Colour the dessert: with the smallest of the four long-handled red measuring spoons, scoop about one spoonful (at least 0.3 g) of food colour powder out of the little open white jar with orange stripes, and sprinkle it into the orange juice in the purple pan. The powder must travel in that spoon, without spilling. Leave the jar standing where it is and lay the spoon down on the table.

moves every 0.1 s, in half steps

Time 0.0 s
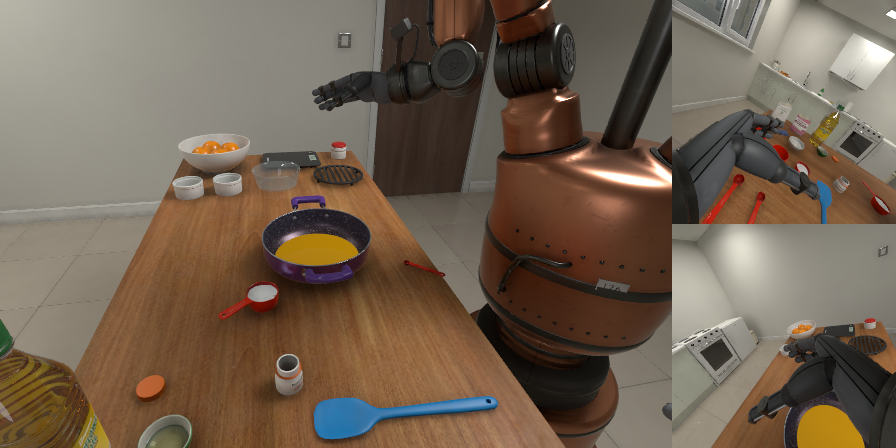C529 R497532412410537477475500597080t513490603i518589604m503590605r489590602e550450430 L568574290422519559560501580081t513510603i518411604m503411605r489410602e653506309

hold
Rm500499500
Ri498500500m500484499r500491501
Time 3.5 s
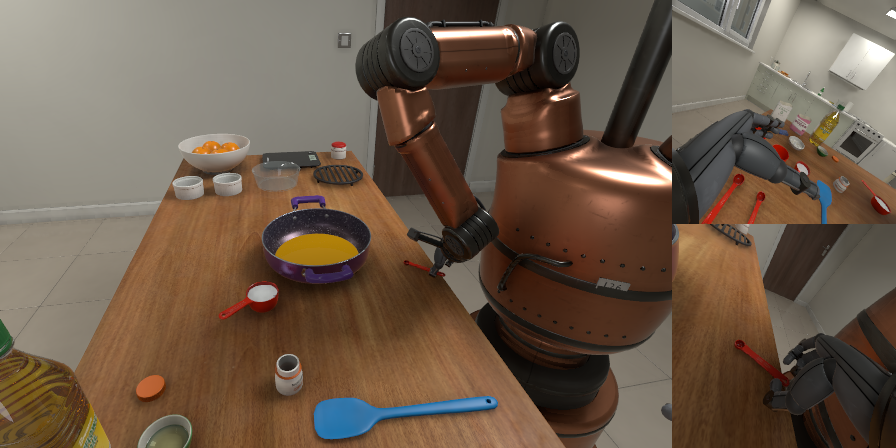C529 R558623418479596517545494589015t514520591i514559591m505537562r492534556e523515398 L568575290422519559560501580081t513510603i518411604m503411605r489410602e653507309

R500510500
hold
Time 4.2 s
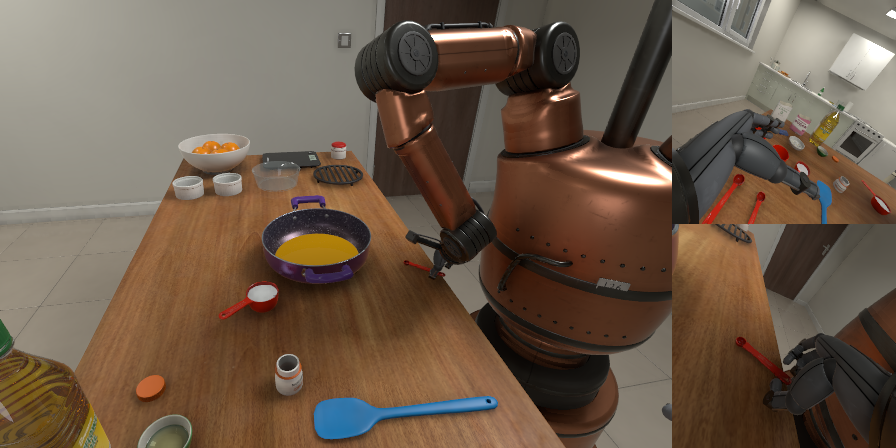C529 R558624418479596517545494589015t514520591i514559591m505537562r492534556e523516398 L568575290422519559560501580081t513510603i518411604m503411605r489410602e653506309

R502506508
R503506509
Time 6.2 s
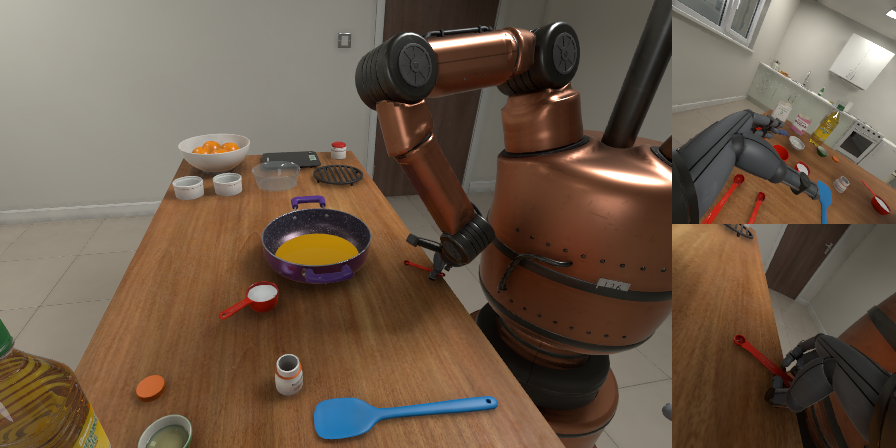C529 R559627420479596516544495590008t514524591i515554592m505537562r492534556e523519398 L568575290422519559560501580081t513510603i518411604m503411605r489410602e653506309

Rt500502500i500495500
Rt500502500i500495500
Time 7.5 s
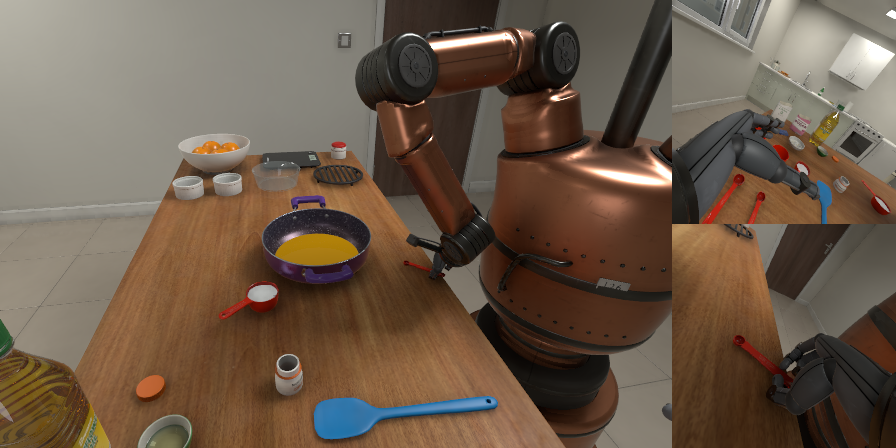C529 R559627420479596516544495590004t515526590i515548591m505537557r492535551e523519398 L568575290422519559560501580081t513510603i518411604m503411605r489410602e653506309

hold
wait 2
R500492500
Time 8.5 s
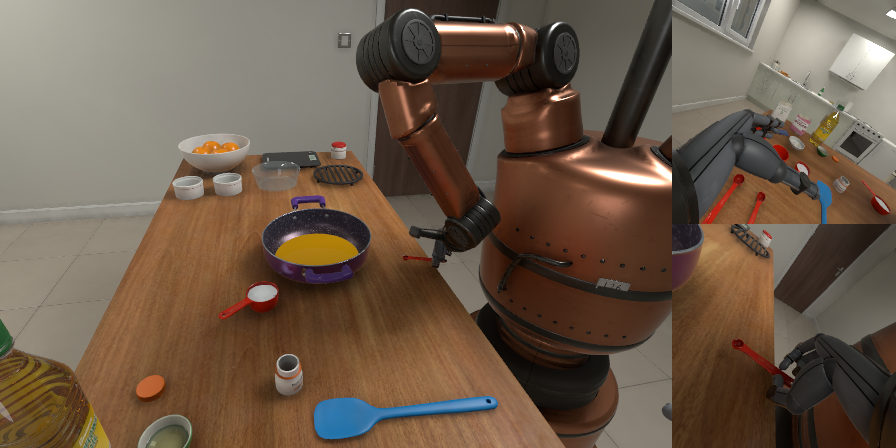C529 R559619422486598513526490596004t514526590i515548592m505537556r492535550e523512398 L568575290422519559560501580081t513510603i518411604m503411605r489410602e653506309

R493462507503468485500
R491462506502468482500
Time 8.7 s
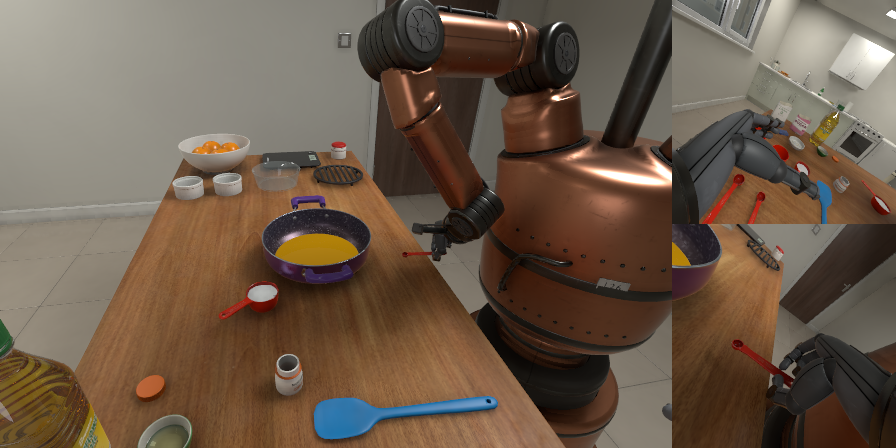C529 R558615422490599513514489598004t514526590i515548592m505537556r492535550e524508398 L568575290422519559560501580081t513510603i518411604m503411605r489410602e653506309

R488462504502468482500
R482464495504468483500
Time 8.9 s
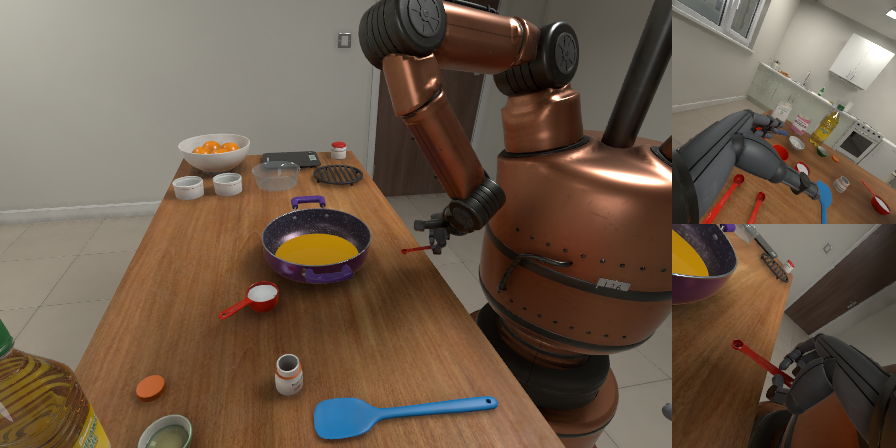C529 R557610422495599513501487599004t514526590i515548592m505537556r492535550e524504398 L568574290422519559560501580081t513510603i518411604m503411605r489410602e653506309

R475464488506468485500
R469464481507468486500
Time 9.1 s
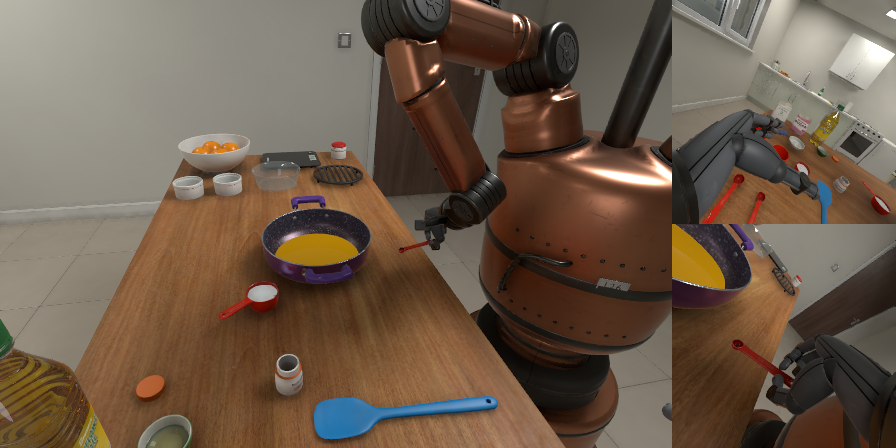C529 R554607421499599515488485598004t514526590i515548592m505537556r492535550e525500399 L568575290422519559560501580081t513510603i518411604m503411605r489410602e653506309

R466464479507468486500
R464464478507468486500
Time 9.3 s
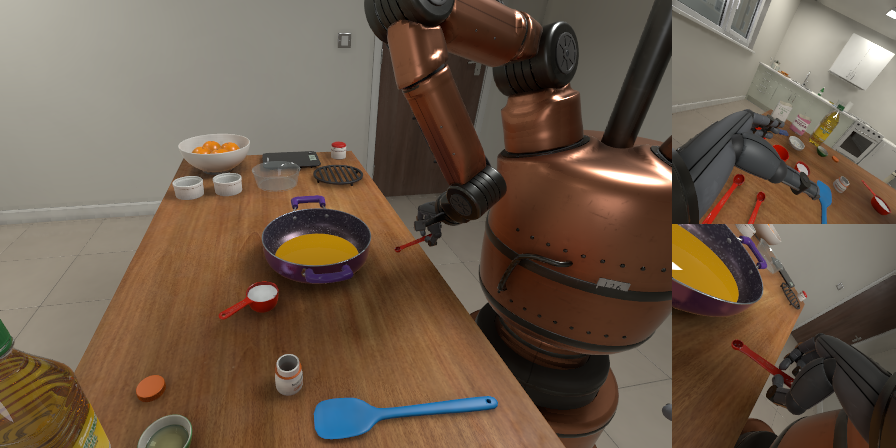C529 R550603418503598518475484596004t514526590i515548592m505537556r492535550e526495399 L568575290422519559560501580081t513510603i518411604m503411605r489410602e653506309

R462466477507468486500
R462466474507468486500e505468513
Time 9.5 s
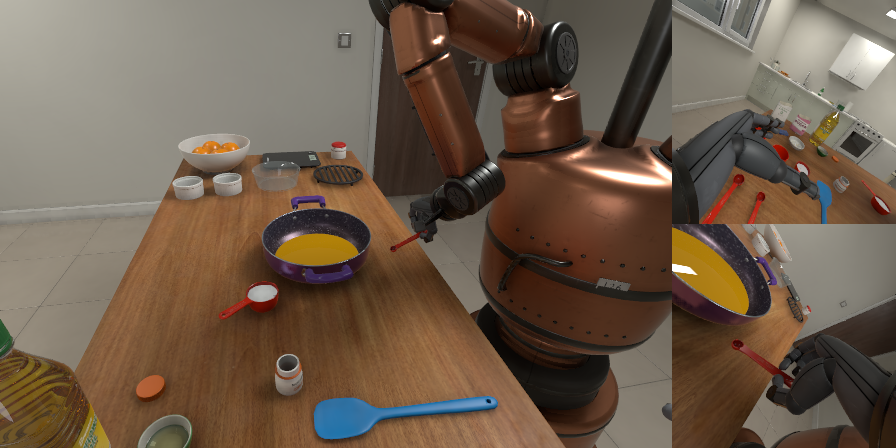C529 R546599416506598521463483591004t514526590i515548592m505537556r492535550e527491400 L568575290422519559560501580081t513510603i518411604m503411605r489410602e653506309

R462464474507468486500
R461466476507468486500
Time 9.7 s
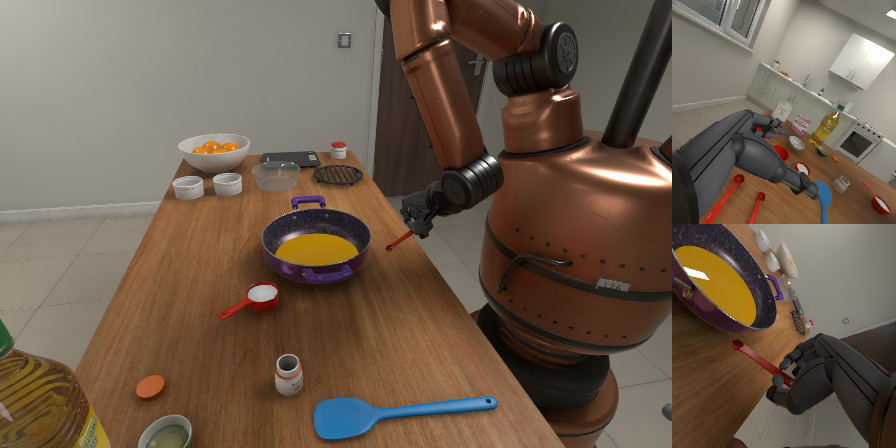C529 R542595413509597525452483586004t514526590i515548592m505537556r492535550e527487402 L568575290422519559560501580081t513510603i518411604m503411605r489410602e653507309

R460466473506468485500
R457466471506466485500
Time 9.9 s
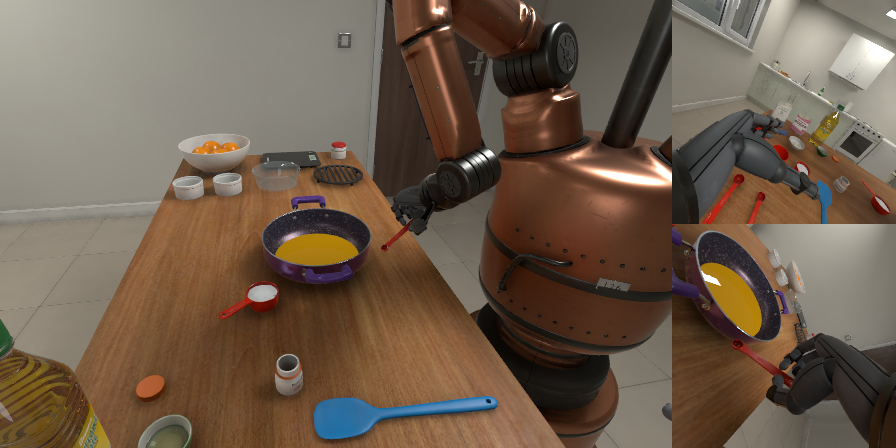C529 R537591410512595528441484579004t514526590i515548592m505537556r492535550e528484404 L568575290422519559560501580081t513510603i518411604m503411605r489410602e653506309

R457466471507466486500
R457468471507468486500
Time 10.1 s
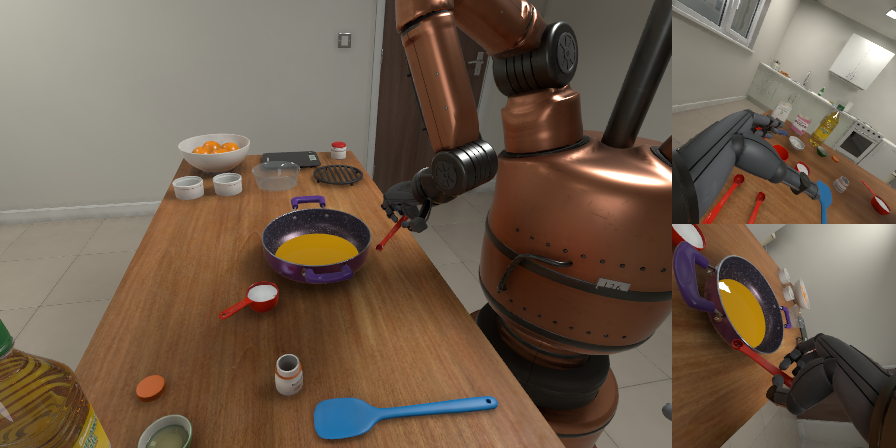C529 R533588407513594532430486570004t514526590i515548592m505537556r492535550e529480405 L568574290422519559560501580081t513510603i518411604m503411605r489410602e653506309

R456470468509468487500
R457476464511468491500
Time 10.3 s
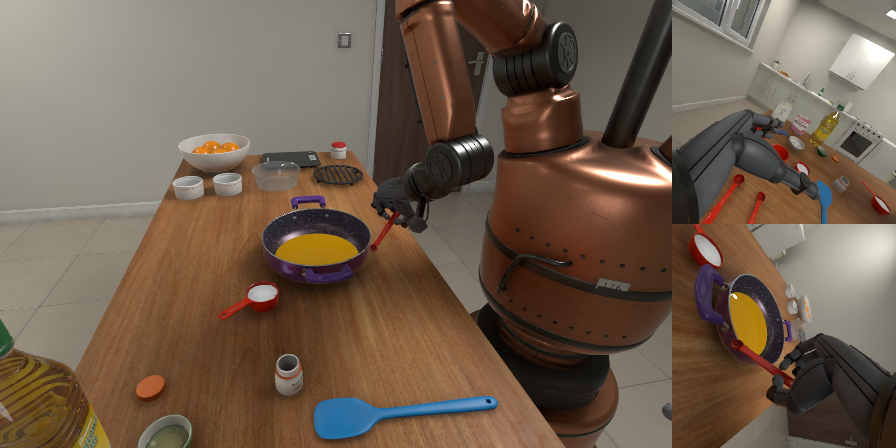C529 R528585404513592537422487561004t514526590i515548592m505537556r492535550e530478406 L568574290422519559560501580081t513510603i518411604m503411605r489410602e653506309

R457484461513468495500
R456490458517468497500
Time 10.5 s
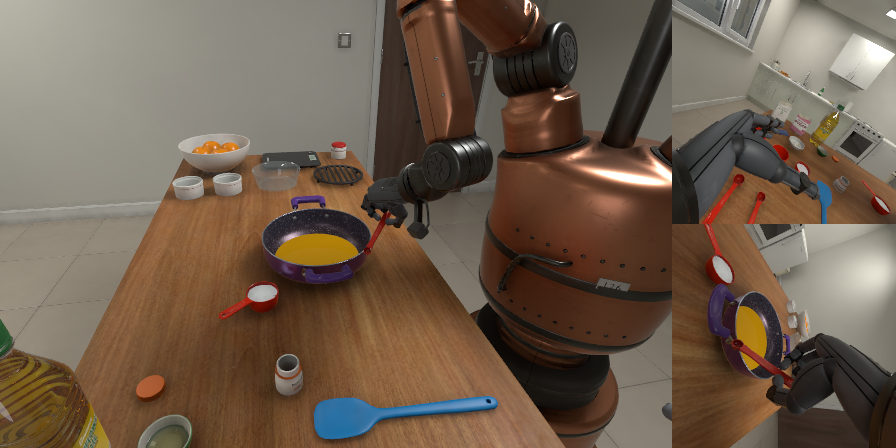C529 R523583400510589543415485550004t514526590i515548592m505537556r492535550e531478404 L568575290422519559560501580081t513510603i518411604m503411605r489410602e653506309

R457494456517468497500
R457494456517468497500
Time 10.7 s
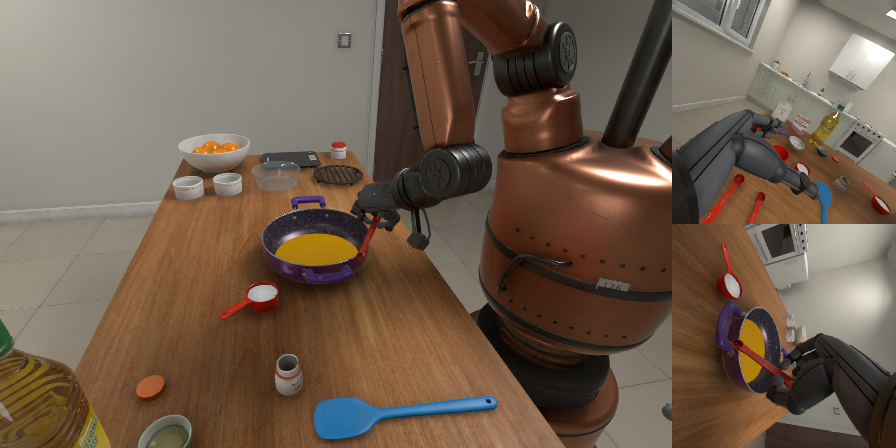C529 R518583395506586550409484539004t514526590i515548592m505537556r492535550e532480402 L568575290422519559560501580081t513510603i518411604m503411605r489410602e653506309

R457494456517468500500
R458494455517468500500e502518479
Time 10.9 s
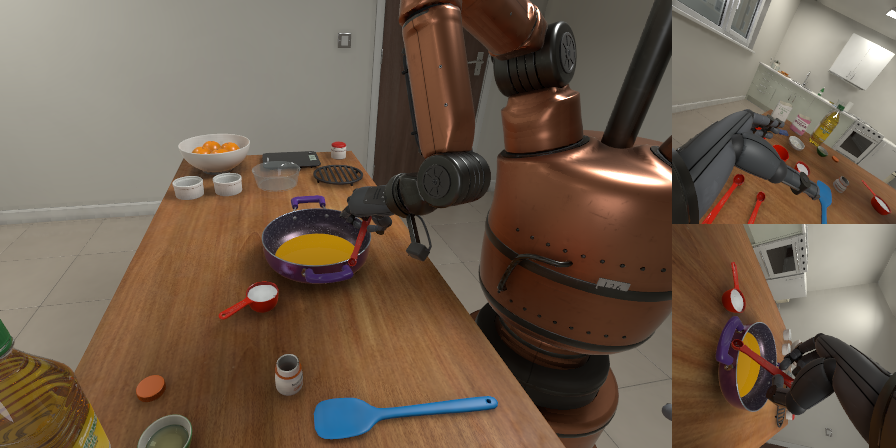C529 R513582390500583556405482526004t514526590i515548592m505537556r492535550e532481399 L568575290422519559560501580081t513510603i518411604m503411605r489410602e653506309

R458494455516466498500
R458494455516468498500
